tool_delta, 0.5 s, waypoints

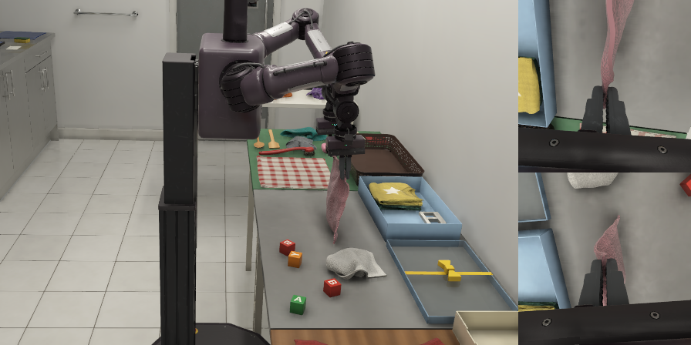R 291 674 1721, 8 100 0, -99 8 -6, 4. L 280 674 1925, 9 100 0, -99 9 -6, 4. Base. Camera 1705, 2 37 93, 100 -4 0

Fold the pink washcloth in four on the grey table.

R499529516506500500496 L500528515505500499496 B500500500
